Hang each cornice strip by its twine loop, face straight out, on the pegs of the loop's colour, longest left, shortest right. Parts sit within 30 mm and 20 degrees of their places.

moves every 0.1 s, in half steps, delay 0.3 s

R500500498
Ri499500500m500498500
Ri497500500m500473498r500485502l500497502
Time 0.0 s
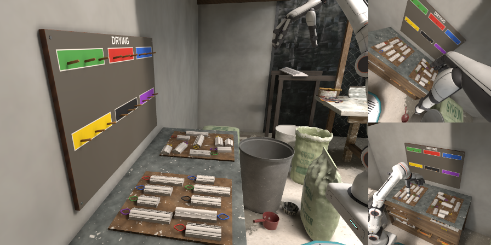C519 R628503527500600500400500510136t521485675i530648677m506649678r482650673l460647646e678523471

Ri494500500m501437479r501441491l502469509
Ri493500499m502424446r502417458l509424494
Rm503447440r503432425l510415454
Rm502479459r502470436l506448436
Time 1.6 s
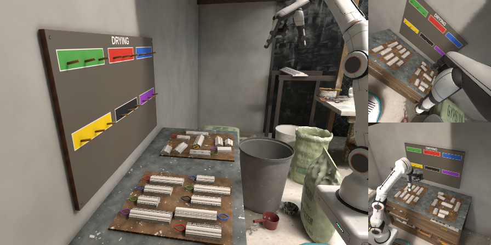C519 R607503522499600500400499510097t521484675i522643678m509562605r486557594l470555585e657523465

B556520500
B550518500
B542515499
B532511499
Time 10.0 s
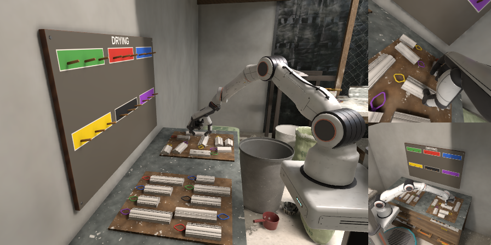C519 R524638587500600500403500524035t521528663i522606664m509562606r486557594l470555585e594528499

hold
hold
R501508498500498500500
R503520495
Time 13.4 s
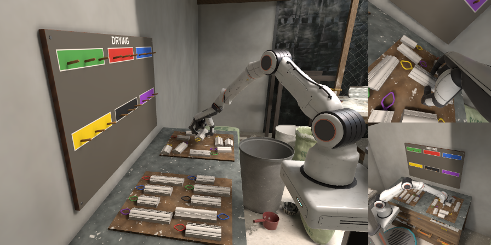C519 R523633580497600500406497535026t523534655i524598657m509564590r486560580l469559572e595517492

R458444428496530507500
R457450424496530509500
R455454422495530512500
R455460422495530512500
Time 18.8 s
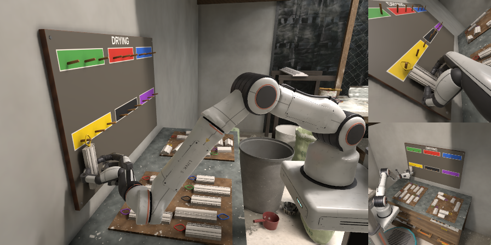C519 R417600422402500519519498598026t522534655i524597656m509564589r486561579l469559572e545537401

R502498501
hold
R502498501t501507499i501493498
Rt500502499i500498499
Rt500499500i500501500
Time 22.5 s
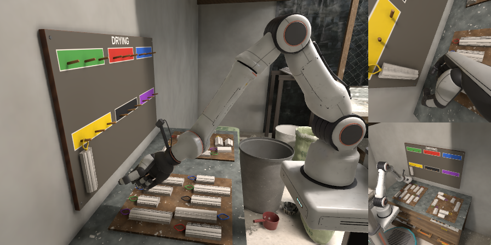C519 R446615419422540452479555581033t522529660i522604662m509562605r486557594l470556584e573497424

R521514503496486466500
R519514502502488465500
R517514502506488464500
R516516500510490465500
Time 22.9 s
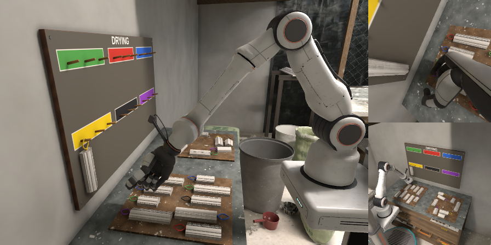C519 R452619419438553442486565575033t522529660i522604662m509562605r486557594l470556584e574495428

R514516499515492468500
R514514497517492469500
R512516497519494469500
R511516493524496470500
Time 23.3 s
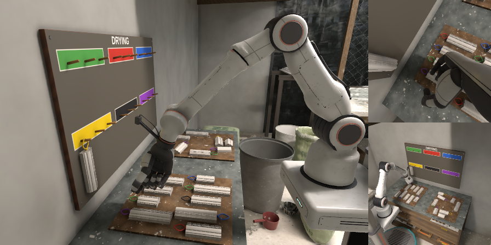C519 R457624419458571444497561579033t522529660i522604662m509562605r486557594l470556584e571498427

R510516491526498473500
R510516491527498475500
R510518491529500477500
R510520489532502480500
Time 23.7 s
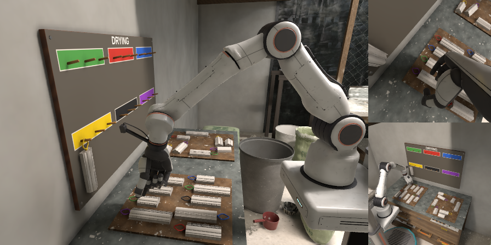C519 R461628420477587456508546588033t522529660i522604662m509562605r486557594l470556584e565503423

R510522489533502482500
R510524489531504484500
R510526489532504486500
R508528490528504489500
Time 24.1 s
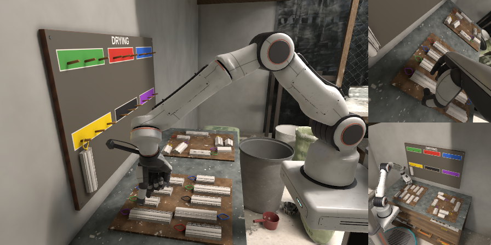C519 R465633420492597478515523596033t522529660i522604662m509562605r486557594l470556584e558511415

R506526492523504492500
R503518495
R501508498504500499500
hold
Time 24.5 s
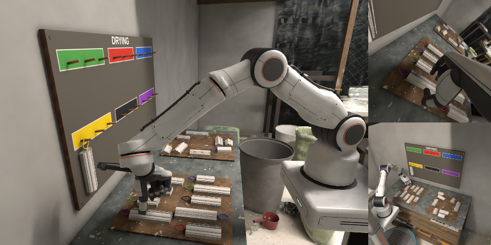C519 R467638419500600499519501598033t522529660i522604662m509562605r486557594l470556584e552521408

hold
hold
hold
R500498500
hold
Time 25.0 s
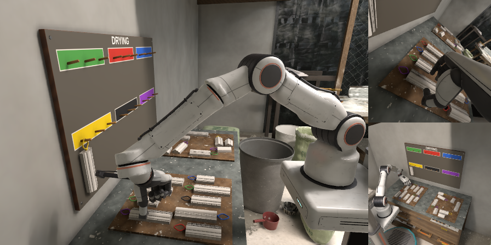C519 R467640419500600500520500598033t522529660i522604662m509562605r486557594l470556584e551522407

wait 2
R499514506
R498532509
R500540508
R501534504
R501520496
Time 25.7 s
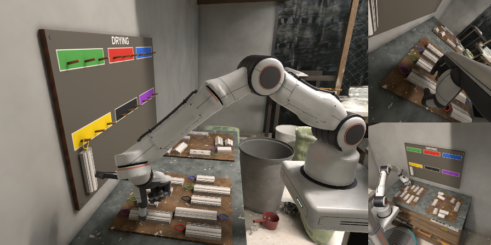C519 R466643420500600500519500598033t522529660i522604662m509562605r486557594l470556584e549525407

R501508487
R498498484
R499498488
R501502498i500499499
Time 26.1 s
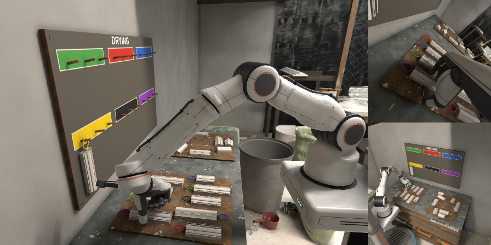C519 R466648419500600500519499598033t522529660i522605662m509562605r486557594l470556584e548528406

R504506507
hold
hold
R502498501
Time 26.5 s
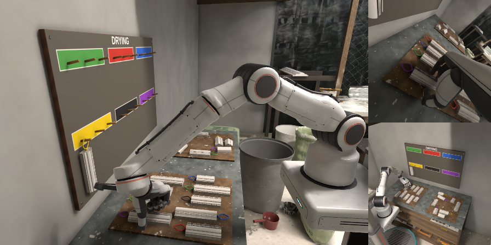C519 R466649417500600501519499598033t522529660i522604661m509562605r486557594l470556584e548529406

hold
hold
R500500502
R500502502
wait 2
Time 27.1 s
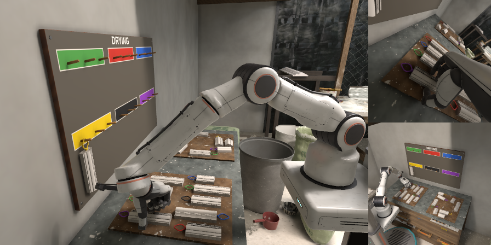C519 R466649418500600500519500598033t522529660i522604661m509562605r486557594l470556584e548529406

Rt502506495i502495495
R502502501t502511495i502489495
R502504501t502511496i502490497
R502504501t499497503i499502501
R502504501t499501502i500499499m500500497r500501497l500500498
Rt500505500i501495498m500499495r500500496l501500496
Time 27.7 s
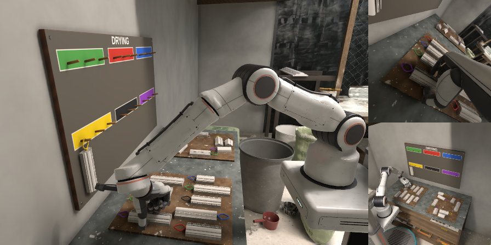C519 R466650418500600500520500598025t523534656i524599657m509562605r486557594l470556584e547529406

Rt501508499i501493498r500500496l501501496
Rt501508497i501491496m500500495r500500496l501501496
Rt502509494m500500495r500500496l501501496
Rm500500496r500500496
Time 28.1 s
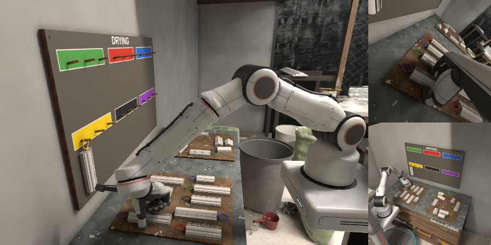C519 R465651418500600500520500598025t522534658i524599657m509561602r486557591l470556582e547530406

R502500501m500500496r500501496l500501497
Rt501509497m500500496r499501496l500501497
R503488503499500502500m500500496r499501496l500501497
R501468506m500501496r499501497l500501497
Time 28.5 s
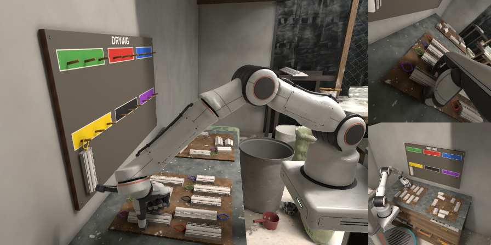C519 R466651418500600500520500598025t523534655i524598656m509561596r486557586l470557577e547530406

R502442516493500506500
R503424530488500509500m500502498r500502498l500501499
R506416550485500514500
R507416570479500517500
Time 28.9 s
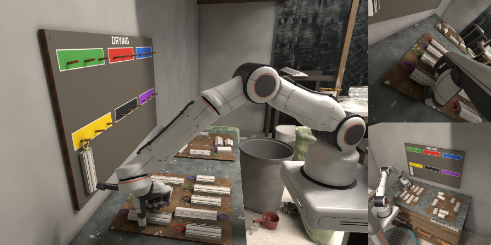C519 R466647418499600499519501598025t524534654i524598656m509562591r486558581l469559573e550524408

R508424584476502520500r499502499
R510432594475504524500
R511440598477504526500
R512446600480506529500
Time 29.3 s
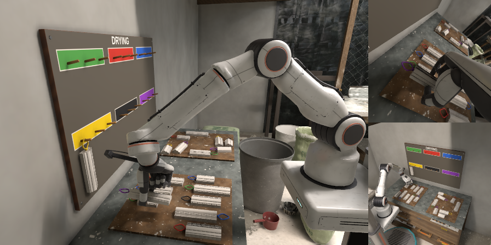C519 R466630430487598486518516597026t524534654i524598656m509564589r486560580l469559573e562506419

R510452601481508533500
R509458599483508533500
R510462601488510534500
R509468599492512535500
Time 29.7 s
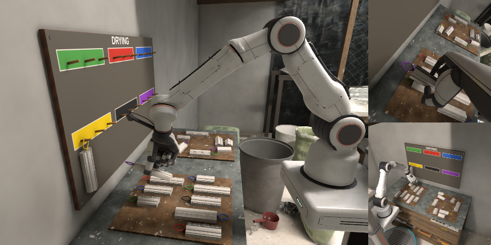C519 R466618450467590470516536592026t524534654i524598656m509564589r485561580l469559572e576494431

R511470596496512536500
R509472597498512535500
R507474597500514535500
R507478597504516536500
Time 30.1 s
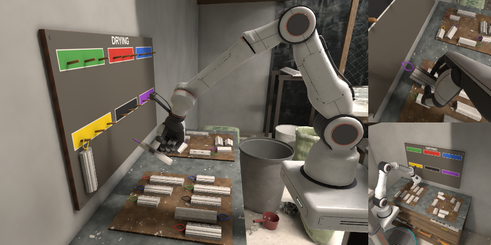C519 R466610471443575465511548587026t524534654i524598656m509564589r485561580l469559572e586490439

R506480595508514535500
R505482589509514531500
R503482592511514528500
R503482600515516529500
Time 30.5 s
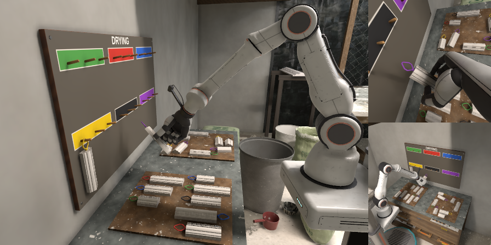C519 R466604492423557473506550587026t524534654i524598656m509564589r485561580l469559572e589490444

R501484600517518529500
R499488597521518528500
R495490592523518525500
R494492588524518525500
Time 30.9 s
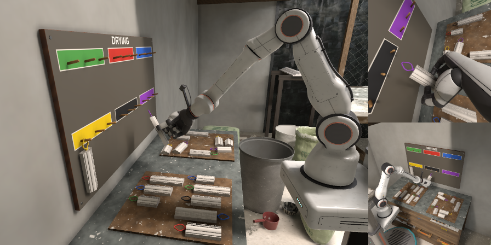C519 R465599513410540485504543590026t524534654i524598656m509564589r485561580l469559572e586493451

R490492587526518525500
R487494583528518522500
R482494578527516520500
R476496573529516520500
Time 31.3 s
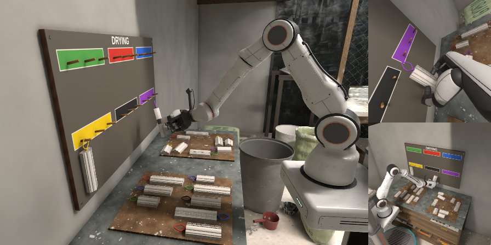C519 R464596534403523501508528596026t523534654i524598656m509564589r485561580l469559572e578501461

R472498562527514518500
R469502544520510514500
R471500525513506509500
R481500509
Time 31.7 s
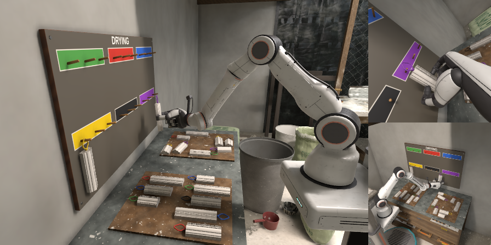C519 R460594552401507515516509598026t523534654i524598656m509564589r485561580l469559572e569514470

hold
hold
hold
hold
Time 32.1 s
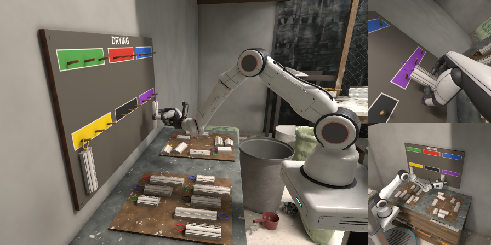C519 R455593559402501519519502598026t523534654i524598656m509564589r485561580l469559572e566520472

hold
R499496494
hold
hold
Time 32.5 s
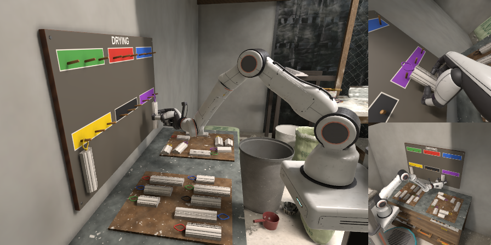C519 R455594558402501519519503598026t523534654i524598656m509564589r485561580l469559572e565520472

hold
R492504500
R482510502
R474512504502500501500
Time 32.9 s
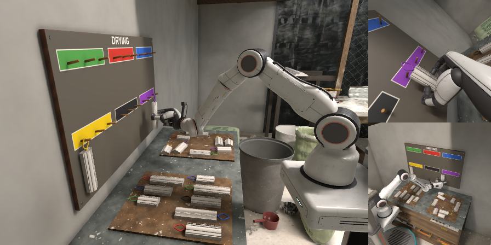C519 R455593557402501519519503598026t523534654i524598656m509564589r485561580l469559572e565520471

R472508505
R470504505502498500500
R472502503
R474508502
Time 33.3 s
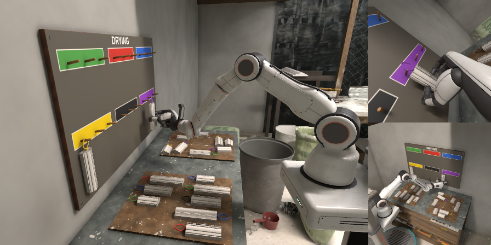C519 R449596559402500519519502598026t523534654i524598656m509564589r485561580l469559572e562525472

R474512502
R482516502
R492516500
hold
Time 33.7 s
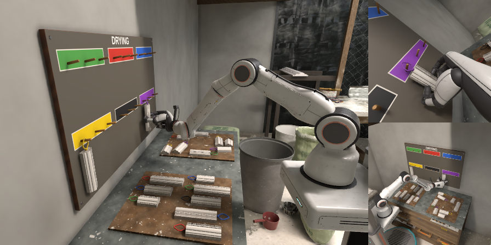C519 R443598560402500518518501598026t523534654i524598656m509564589r485561580l469559572e559531473

R501500498
Rt500508498i501492497
hold
Rt500506499i501494498
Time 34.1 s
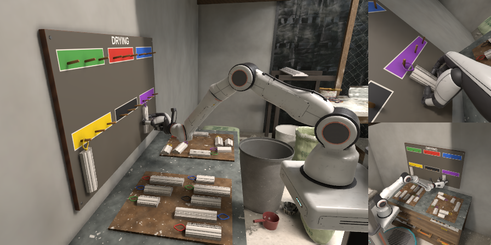C519 R441601560402500518518501598026t524534654i524598656m509564589r485561580l469559572e558533473

Rt500502500i500498500
R504498499t500499500i500501500
Ri500501500
Rt500498499i500502499
Rt499498501i499502501
Rt499498502i499502502
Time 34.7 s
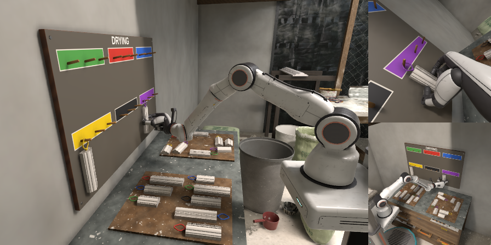C519 R441601560402500518518501598028t524532655i524599656m509564589r485561580l469559572e558533473

Rm500499502r500499502l500499502
Rt500500501m500499508r500500505l500500504
R503496497m500497510r500498505l501497507
Rm500499510r501495506l502496506
Rm500500507r501497506l501498506
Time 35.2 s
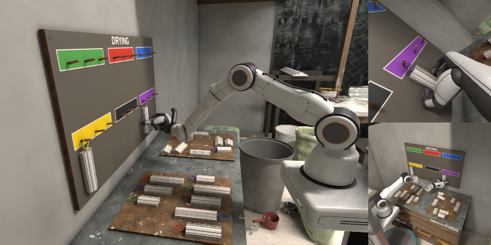C519 R441601560402500518518501598031t523530656i523602658m509563591r485560581l468559574e558533473

Rm500501505r500498505l501499505
Rl501500503
Rm500500502r500500503l501500502
Rl500500501
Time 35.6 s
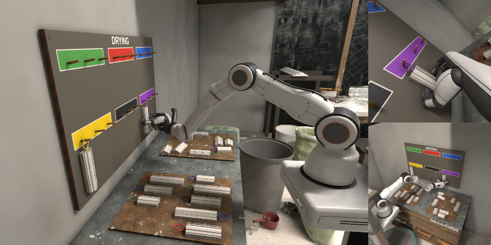C519 R442601560402500518518501598030t523530657i523602658m509562603r486556589l469556582e558533473

Rr500501502
R504498499
R506496499
hold
hold
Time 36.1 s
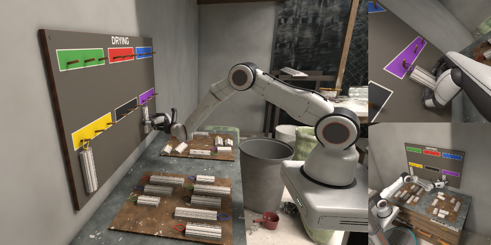C519 R442601560402500518518501598030t523530657i523602658m509562606r486557593l469555585e558533473

hold
R519498491497500497500t499499503i499502504
R539498481496500493500
R553496463493496489500
R559500445489492488500t500500501
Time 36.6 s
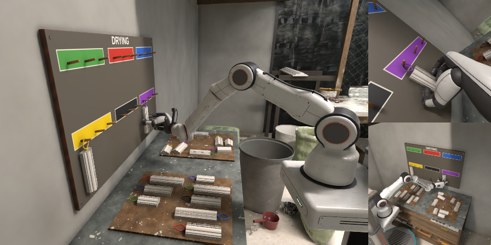C519 R442601560402500518518502598030t523530657i523602658m509562606r486557593l469555585e559531473

R563502429486490485500
R562506417484486483500
R557506412482484484500
R552510409480484484500
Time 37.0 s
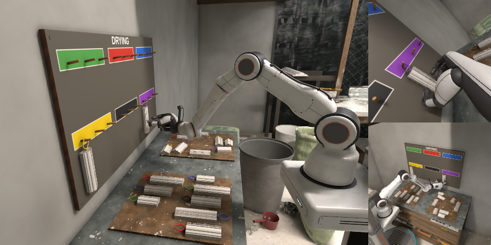C519 R454602551402510515515507599032t522529660i522604662m509562606r486557593l469555585e566517469

R548510408480484484500
R546510407478484485500
R546510407477484483500
R543510405477486483500
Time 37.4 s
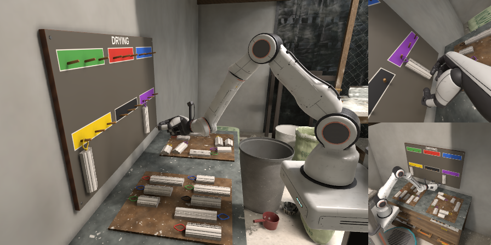C519 R466605532403523503508519598032t522529660i522604662m509562606r486557593l469555585e576503461

R541512406479486480500
R539512404479486480500
R537512405478486478500
R536514403480486476500
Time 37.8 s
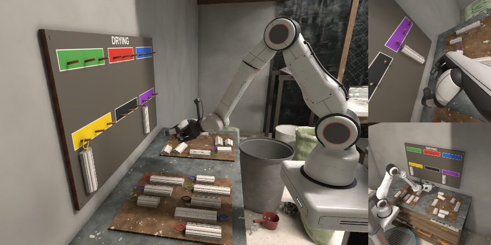C519 R476608512406534490502534594032t522529660i522604662m509562606r486557593l469555585e586493452

R534514403482486476500
R534514401484488475500
R532514402487488472500
R530514400489486470500
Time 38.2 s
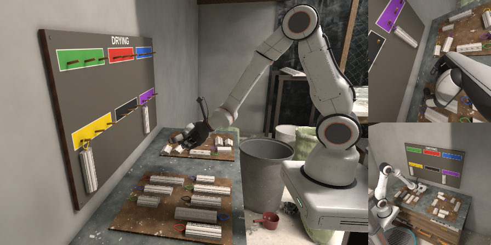C519 R484612491414546477501547588032t522529660i522604662m509562606r486557593l469555585e595487443

R529516398491486469500
R528518395492488467500
R527522391497488464500
R525522391502486465500
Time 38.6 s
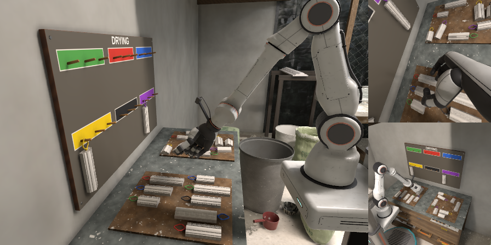C519 R492615470427559466505555584032t522529660i522604662m509562606r486557593l469555585e602483435

R524522395504488464500
R523520400506488464500
R522520402510488465500
R522522404514488466500
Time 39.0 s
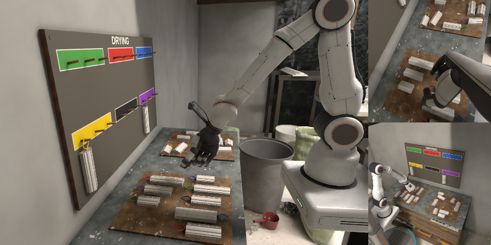C519 R499620448447575461513552584032t522529660i522604662m509562606r486557593l469555585e603483429

R521524407519490467500
R519524409519490469500
R520526411522492472500
R519528415525494476500
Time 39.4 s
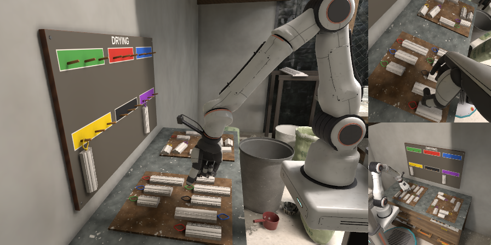C519 R505625428470590468519539590032t522529660i522604662m509562606r486557593l469555585e595485423

R517534418527494477500
R517538424528496481500
R513538443523498484500
R508534465514500490500
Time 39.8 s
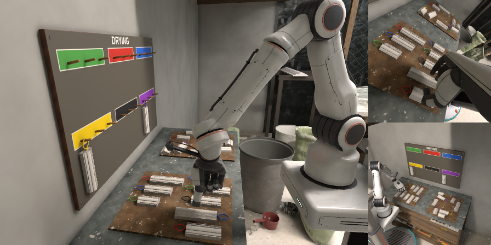C519 R510631411490598485521517596032t522529660i522604662m509562606r486557593l469555585e582492410

R505522485505500495500
hold
hold
hold
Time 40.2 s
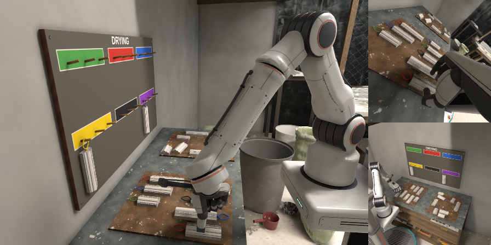C519 R513639401500600501521499598032t522529660i522604662m509562606r486557593l469555585e574501400

hold
hold
R501500504
hold
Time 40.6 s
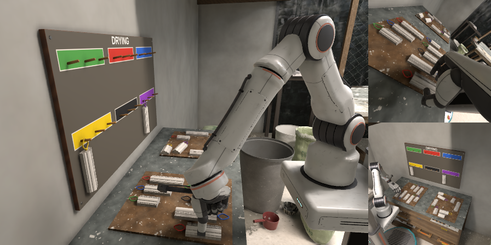C519 R513639400500600500521500598032t522529660i522604662m509562606r486557593l469555585e574501400

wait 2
R499514504500496500500
R495530505500494500500
R497538503
R498534500
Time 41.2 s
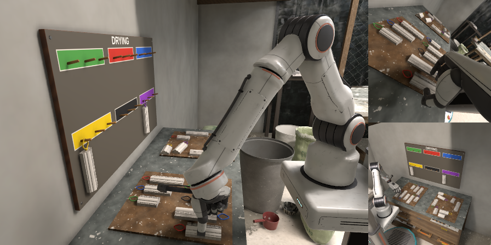C519 R513640401500600500520500598032t522529660i522604662m509562606r486557593l469555585e573501400

R501520494500500502500
R499506488
R498500484
R499502486
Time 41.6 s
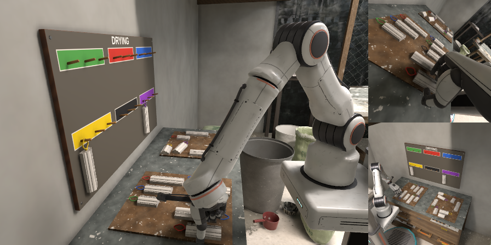C519 R512648401501600500518499598032t522529660i522604662m509562606r486557593l469555585e569505397

R501504496
R504506507
hold
hold
